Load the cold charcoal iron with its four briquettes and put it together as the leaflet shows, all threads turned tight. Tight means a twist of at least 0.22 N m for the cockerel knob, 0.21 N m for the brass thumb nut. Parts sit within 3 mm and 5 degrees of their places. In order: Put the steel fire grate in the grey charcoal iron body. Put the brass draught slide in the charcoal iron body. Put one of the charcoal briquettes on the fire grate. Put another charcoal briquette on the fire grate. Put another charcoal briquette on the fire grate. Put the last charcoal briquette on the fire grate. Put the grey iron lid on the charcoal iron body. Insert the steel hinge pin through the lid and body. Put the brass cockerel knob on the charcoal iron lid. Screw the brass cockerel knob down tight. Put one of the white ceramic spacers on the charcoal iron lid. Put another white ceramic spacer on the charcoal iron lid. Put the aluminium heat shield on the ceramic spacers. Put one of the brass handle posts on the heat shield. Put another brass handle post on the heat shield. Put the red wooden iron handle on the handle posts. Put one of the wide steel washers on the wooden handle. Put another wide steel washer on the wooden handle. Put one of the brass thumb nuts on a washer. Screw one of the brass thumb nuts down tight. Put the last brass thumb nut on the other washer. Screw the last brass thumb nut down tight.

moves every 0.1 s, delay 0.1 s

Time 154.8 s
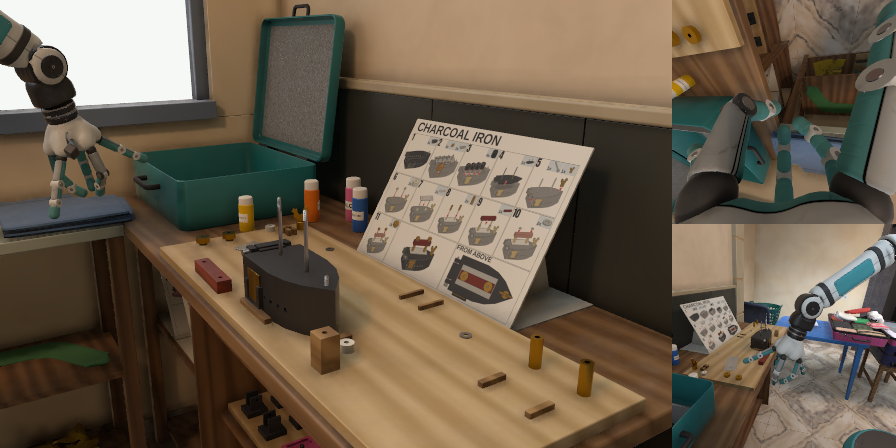C518 R374576556510598519416498554024t500480646i613463629m512516646r489516647l387463629e318463470

R457493510485500509500
R469493505489501506500
R480494502493501503500
R490497499496500502500
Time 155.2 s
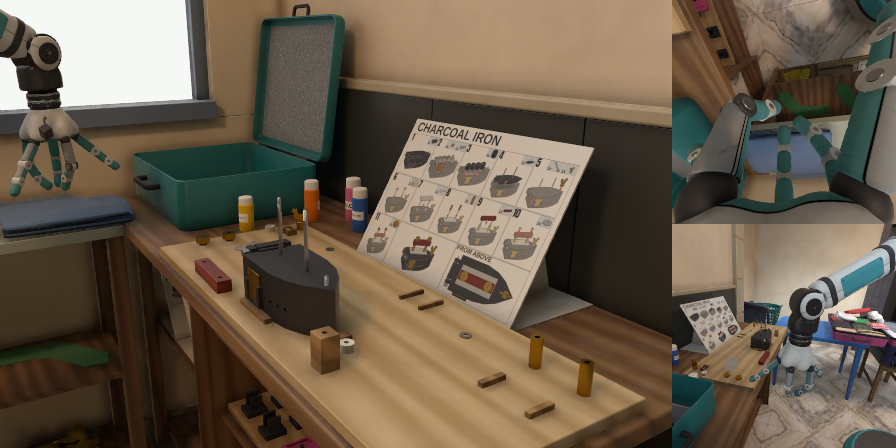C518 R360574558501600501416500555024t500480646i613463629m512516646r489516647l387463629e314469476

R496498499
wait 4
R499499499
hold
R499499499
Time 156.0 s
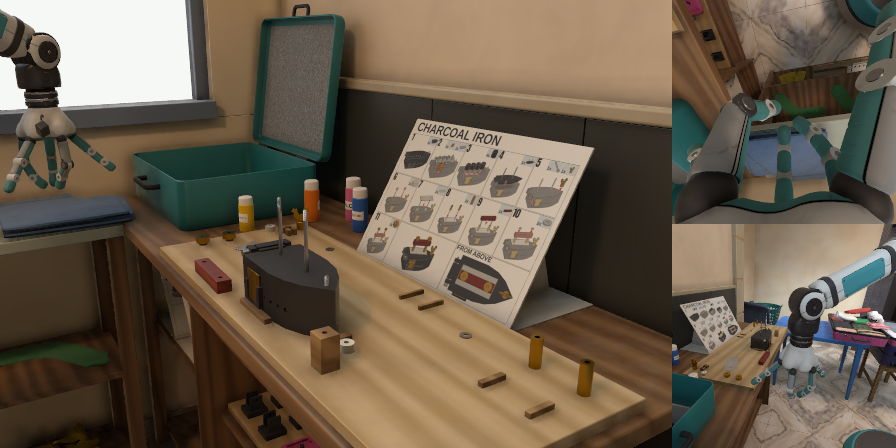C518 R359574559500600500416500554024t500480646i613463629m512516646r489516647l387463629e313470476

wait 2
B501500500
B505500500
B510501500
B515502500
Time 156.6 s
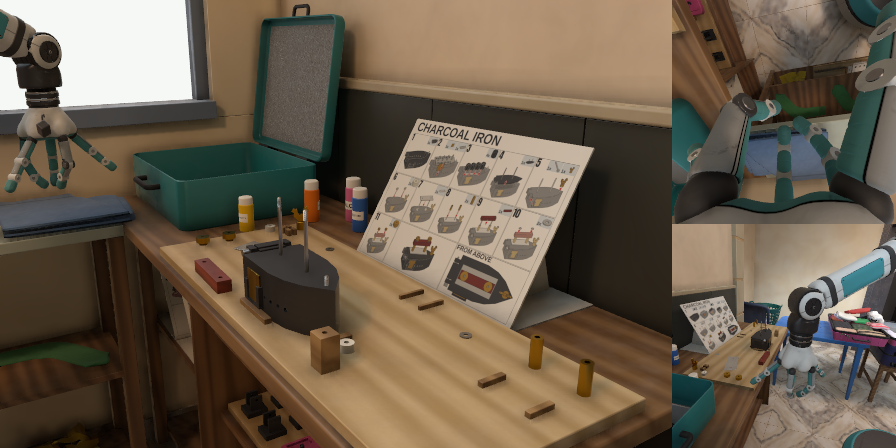C518 R360574559500600500416500554024t500480646i613463629m512516646r489516647l387463629e314470476

B520502500
B525502500
B529502500
B533503500
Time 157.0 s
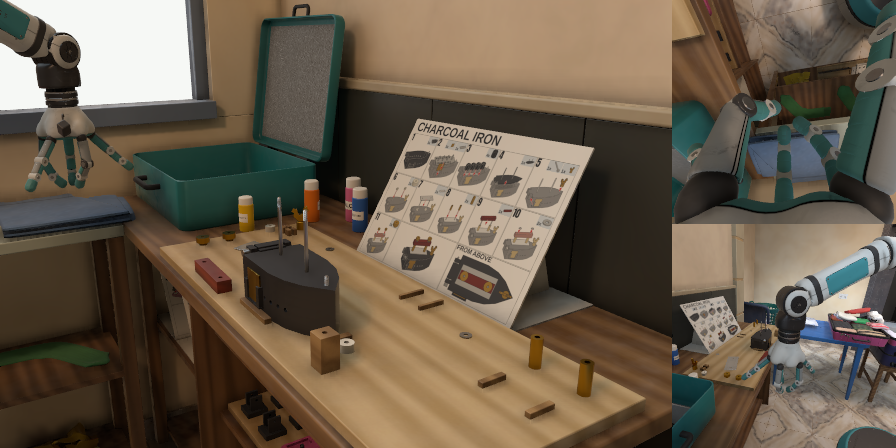C518 R372574561500600500416500554024t500480646i613463629m512516646r489516647l387463629e326470478

B537503500
B541503500
B545504500
B547504500
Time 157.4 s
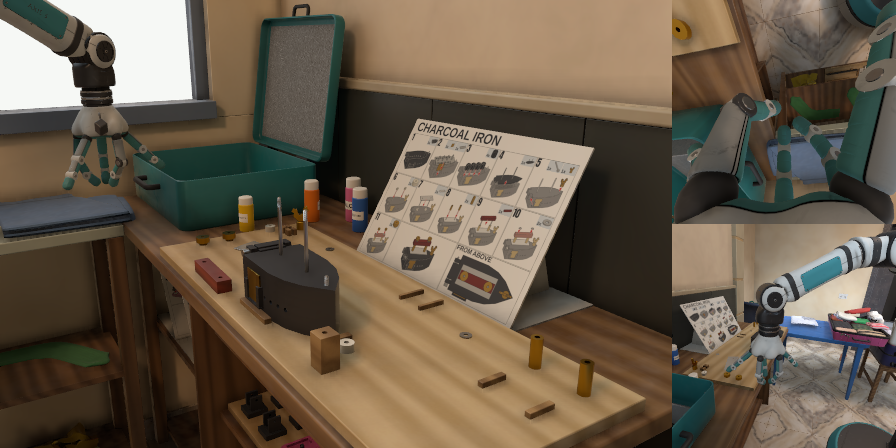C518 R389574564500600500416500554024t500480646i613463629m512516646r489516647l387463629e344470482

B549504500
B551504500
B553505500
B554505499
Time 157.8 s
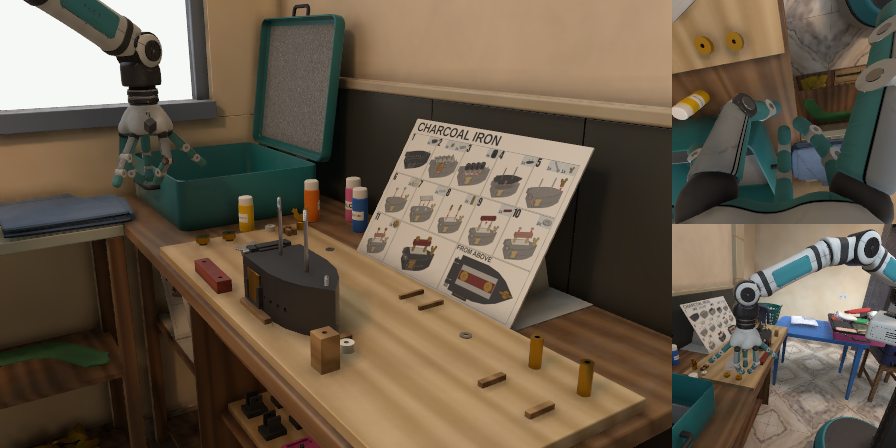C518 R412574568500600500416500554024t500480646i613463629m512516646r489516647l387463629e366470486

B554505499
B554504500
B554504500
B552505500
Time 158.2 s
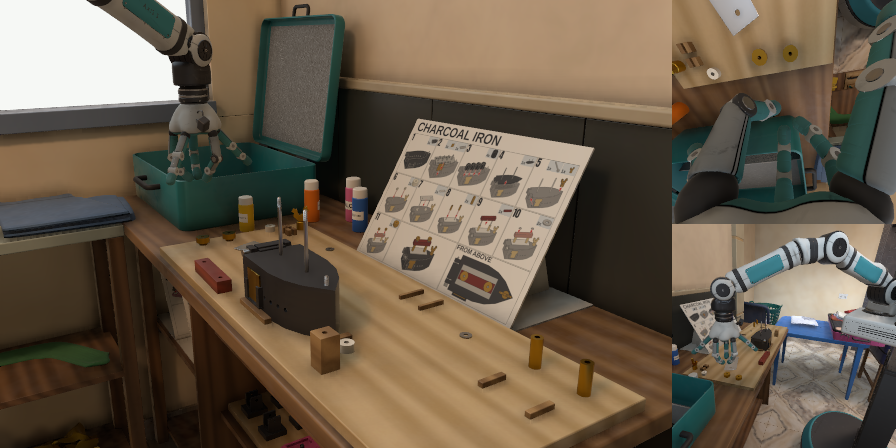C518 R436574572500600500416500554024t500480646i613463629m512516646r489516647l387463629e390470490

B551505500
B549504500
B546504500
B543504500
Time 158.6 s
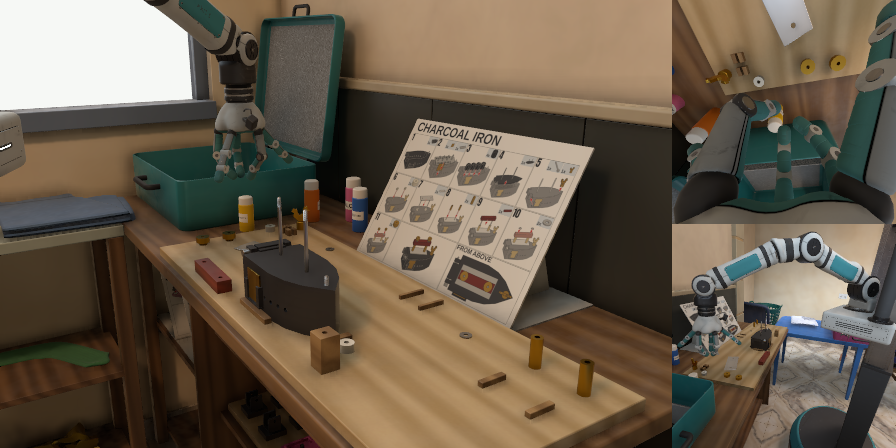C518 R455574576500600500416500554024t500480646i613463629m512516646r489516647l387463629e406470493

B540503500
B537503500
B533503500
B528503500
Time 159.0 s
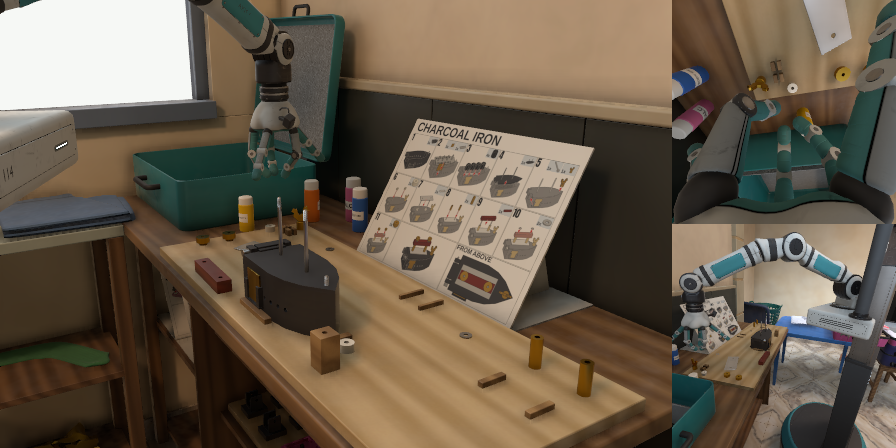C518 R473574580500600500416500554024t500480646i613463629m512516646r489516647l387463629e428470497

B523502500
B519501500
B514501500
B509501500
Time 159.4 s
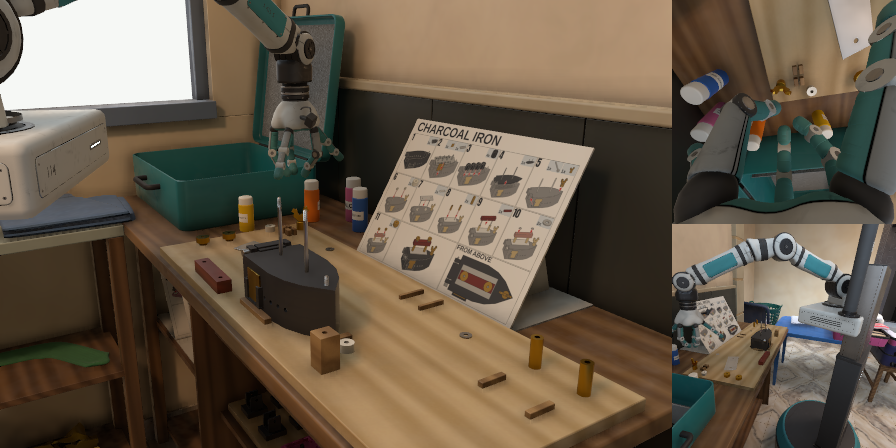C518 R482574581500600500416500554024t500480646i613463629m512516646r489516647l387463629e436470499

hold
hold
hold
Rt500497501i499500501m502503501r498502501l501501500
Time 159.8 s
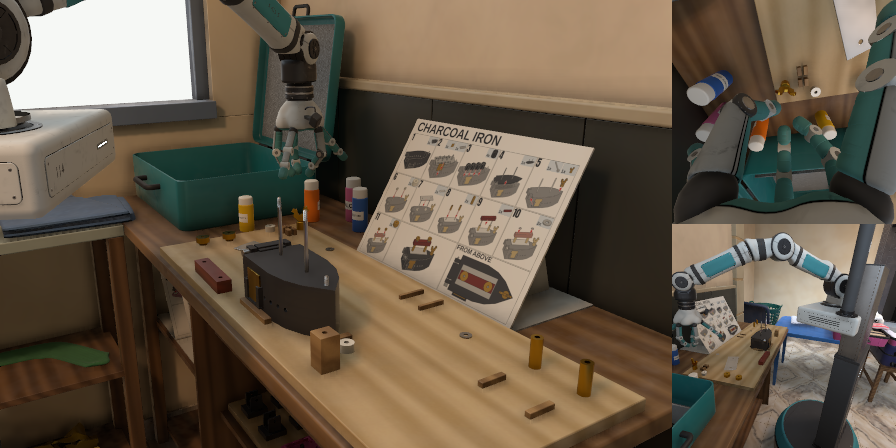C518 R483574581500600500416500554024t500480646i613463629m512516646r489516647l387463629e437470499

Rt500482506i493502506m511515506r489514506l506503506
Rt500462507i484505512m525535506r475535506l515505511
Rt500447503i477507515m534548501r465548501l520506513
Rt500452496i480507512m530542495r469542495l520506511
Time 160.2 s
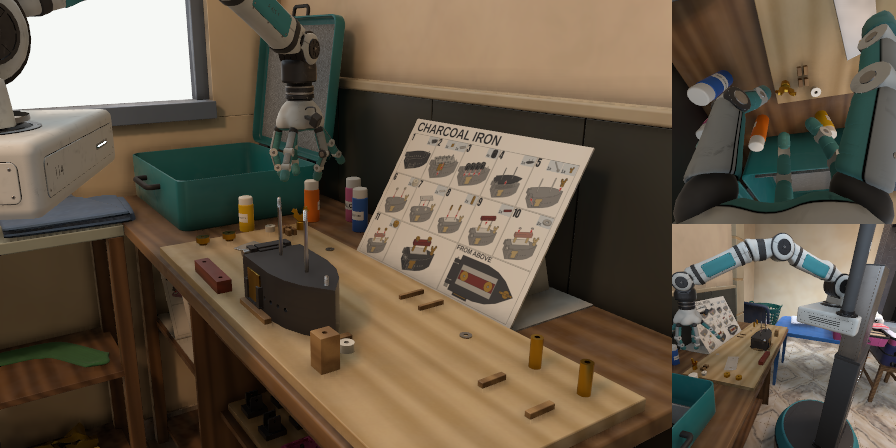C518 R483574581500600500416500554080t500452653i602467637m528539653r472539653l398467638e437470499

Rt500468493r481526493
Rt500484495i494502503m508511495r492511495
hold
Rt500498499
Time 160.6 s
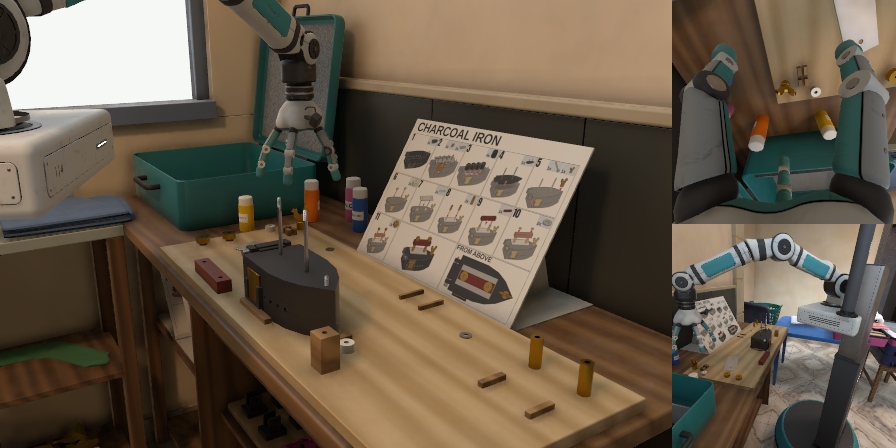C518 R483574581500600500416500554158t500410647i586472647m552572647r447572647l414472647e437470499

hold
R499500499t500504500i496501500m499498500r502498500l503501500
R499502499501500500500t500507500i493502500m496495500r504495500l506502500
R499504498502500500500t500510500i491503500m495492500r505493500l509503500
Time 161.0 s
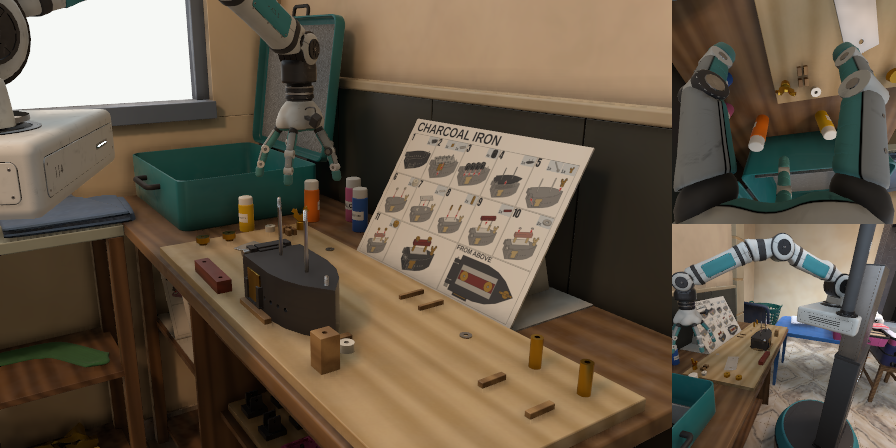C518 R483574581500600500416500554158t500412647i583473647m552571647r448571647l417473647e437470499

R499505498502500501500t500510500i491503500m494492500r506492500l510503500
R499505499502500501500t500508499i491503499m494492499r506492499l510503499
R498506498t500506499i490503499m494492499r506492499l510503499
R498505498502500500500t500505500i490503500m494491500r506492500l510503500
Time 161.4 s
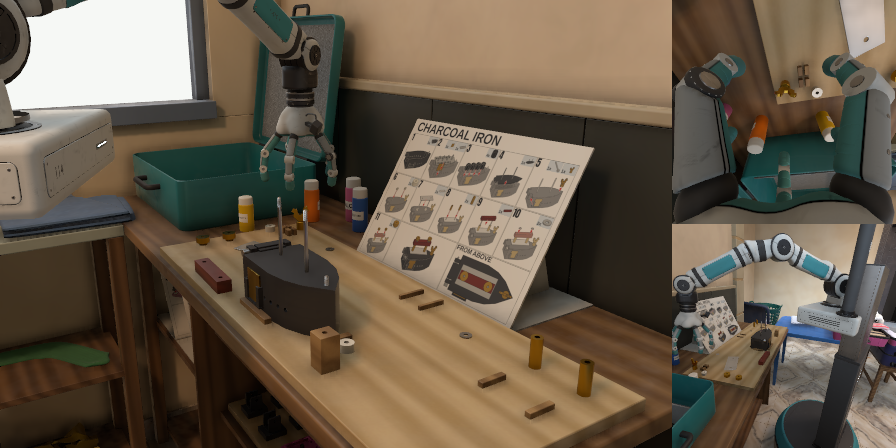C518 R483577581499600503416498554131t500426646i569477647m543559646r457559647l431477647e438471499

R499505499t500506500i490503500m494491500r506492500l510503500
R499505499502500500500t500507500i490504500m493491500r506491500l510504500
R499506498502500501500t500508500i489504500m493491500r507491500l510504500
R499505498502499501500t500508500i489504500m493491500r507491500l511504500
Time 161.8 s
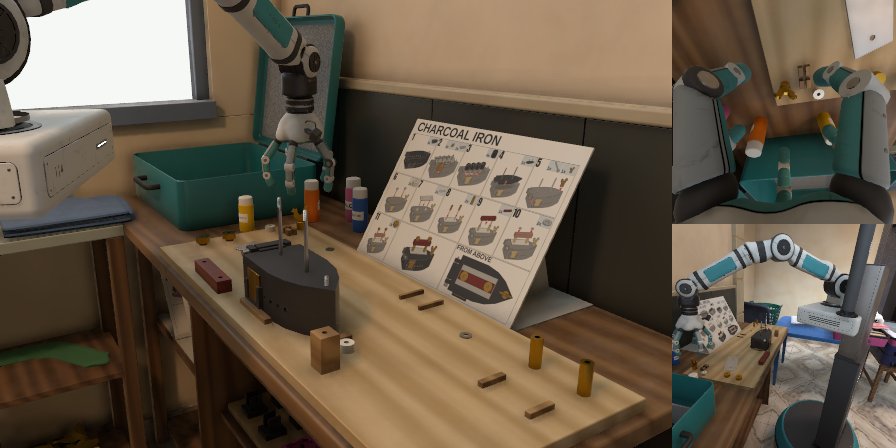C518 R482580581498600506416495554108t500434647i557482647m535548646r464549647l443482647e438471498

R499505498502500500500t500508500i489503500m493491500r507491500l511504500
R498505499502500500500t500509500i489503500m493491500r507490500l511504500
R498505499502500501500t500508500i489503500m493491500r507490500l511503500
R499505498502500501500t500509500i489504500m493490500r507490500l511503500
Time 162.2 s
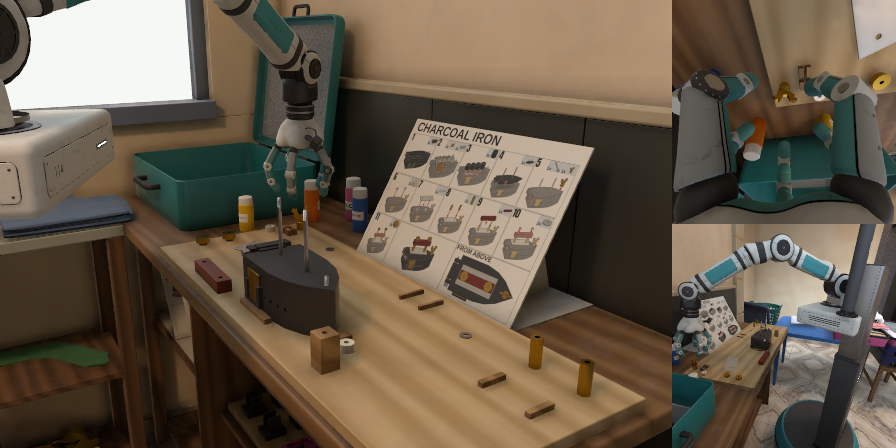C518 R482583581497600508416493554083t500445647i544485647m527538647r473538647l456486647e439471498

R499505498502500500500t500510500i489504500m493490500r507490500l511503500
R498505499502500500500t500511500i489504500m493490500r507491500l511504500
R498505499t500511500i495502500m497496500r503496500l505502500
R499504499501500500500t500511500i495502500m497496500r503495500l505502500
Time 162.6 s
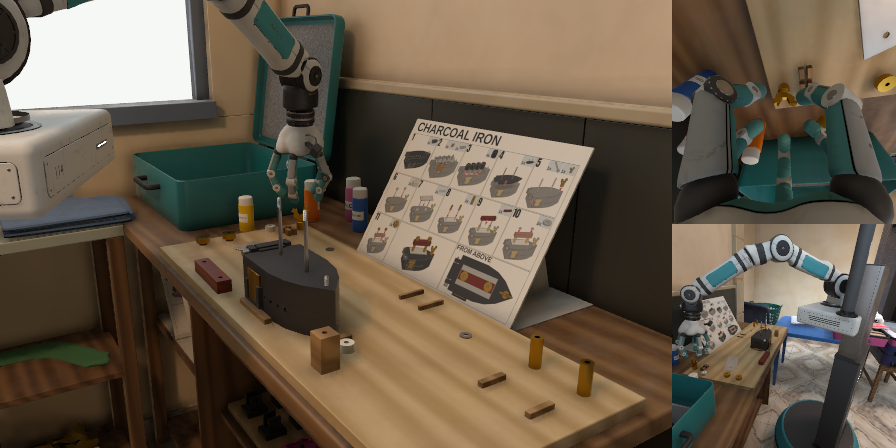C518 R482586581497599511416491554057t500458647i532490647m519527647r480528647l468490647e439472498

Rt500511500i496501500l504501500
Rt500502500i496501499m498496499r503496499l504501499
Rt500508497i485505494m491487494r509487494l515505494
Rt500502500i499500500m500499500r501500500l501500500
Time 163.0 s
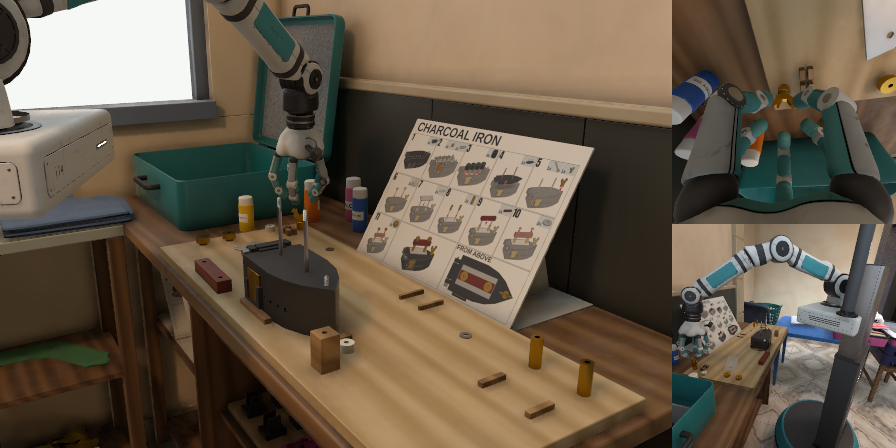C518 R482587581497599511416491554042t500467646i526492645m516521645r484521645l474492645e439472498

Rt500503499i498501499m499498499r501498499l502501499
Rt500509497i491503496m495493496r505493496l509503496
Rt500501501i504499502m503504502r497504502l496499502
Rm504506503r496506503
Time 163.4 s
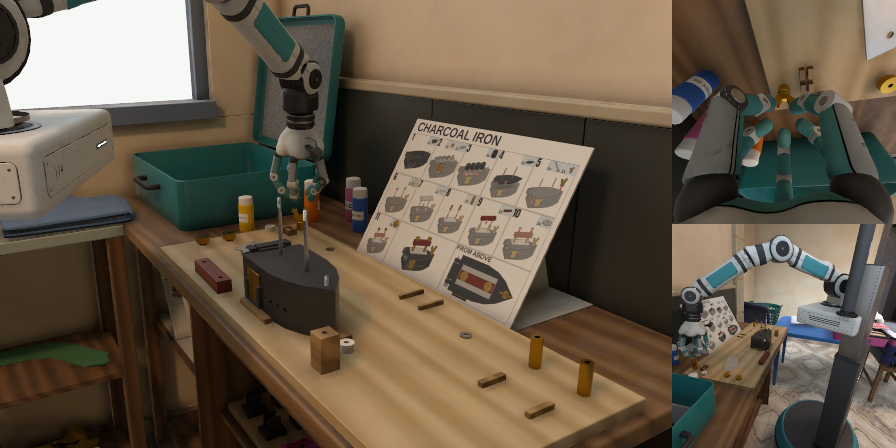C518 R482587581497599511416491554029t500474644i520494643m512517643r488517643l480494643e439472498

hold
hold
Ri502499500
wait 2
R499505498501499500500
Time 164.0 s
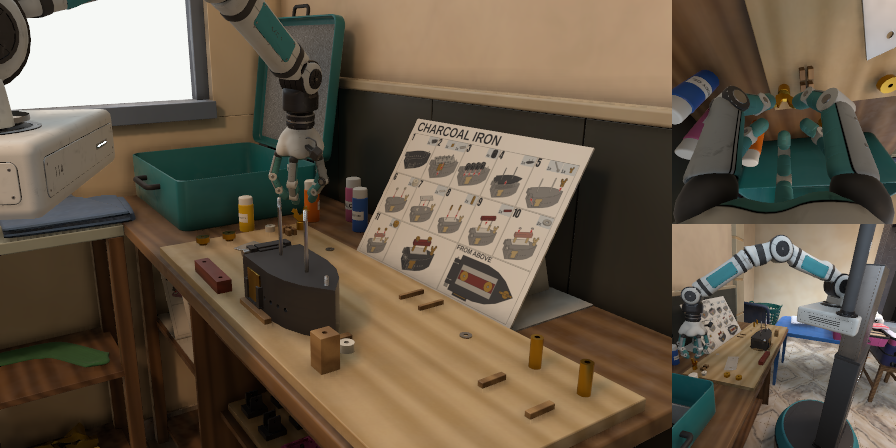C518 R482587581497599511416491554043t500470647i528491647m517524646r483524647l472491647e439472498

R500513498
R500519499500499501500
R499520499
R499518499
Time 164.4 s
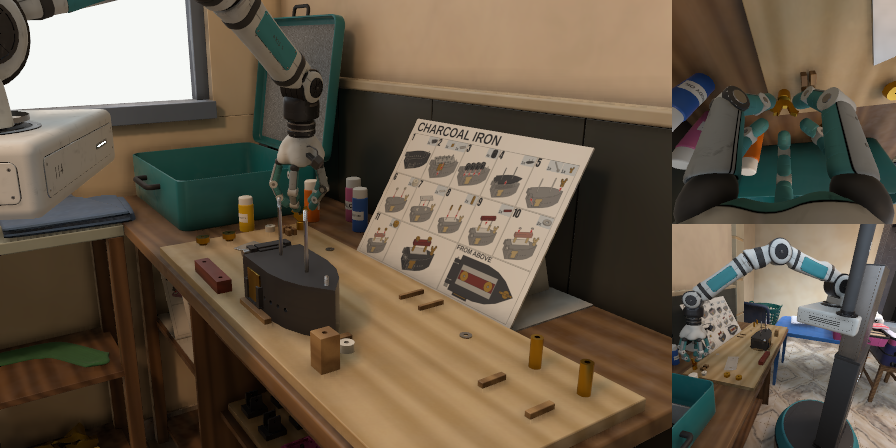C518 R482592581496599512415490552044t500470647i529491647m517524647r483524647l472491647e440476499

R500514499
R501511500
R502508501
R501507500
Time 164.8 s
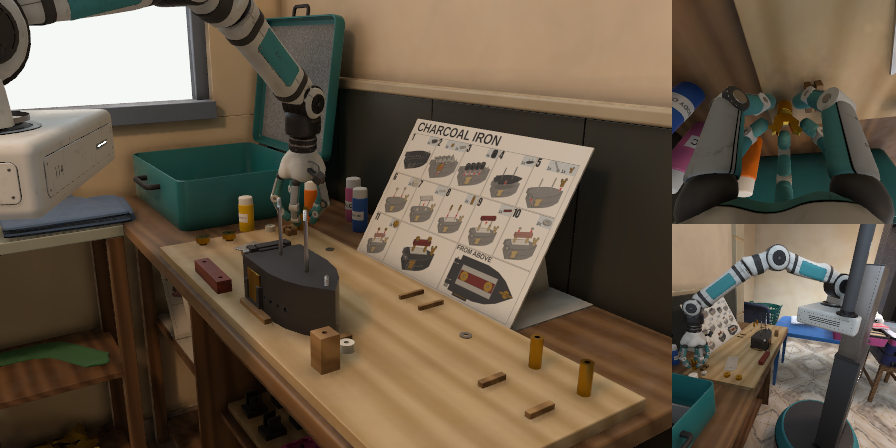C518 R483600582496599512415490552044t500470647i529491647m517524647r483524647l472491647e441482501

R502505500
R501503500
hold
hold
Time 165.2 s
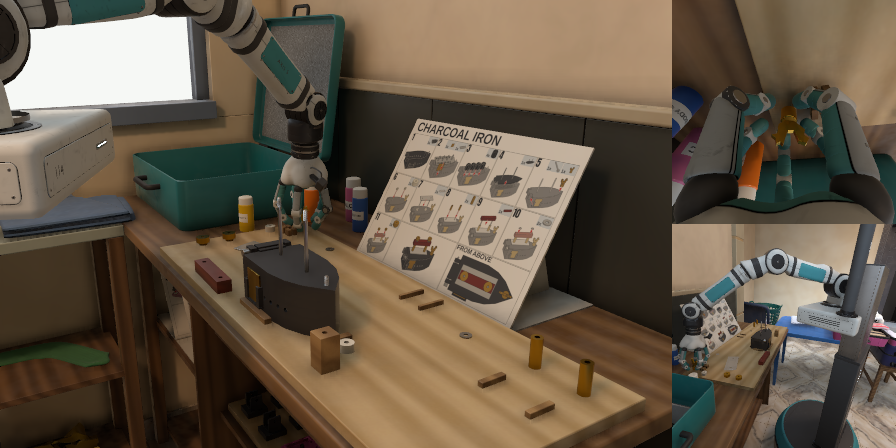C518 R483603582496599512415490552044t500470647i529491647m517524647r483524647l472491647e442484501

hold
R498498498t500504500i497501500m498497500r502497500l504501500
R496498497t500505500i496502500m497496500r503496500l505502500
R496498497t500505500i496502500m497496500r503495500l506502500
R496499497t500505500i495502500m497496500r503495500l506502500
